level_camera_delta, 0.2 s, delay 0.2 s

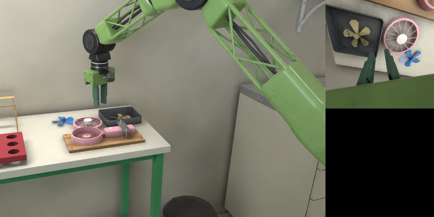R -210 482 1282, 0 100 0, -62 0 -78, 25. Camera 1369, 2 35 94, 100 -5 0

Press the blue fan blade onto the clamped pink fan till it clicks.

R405505480500500500500
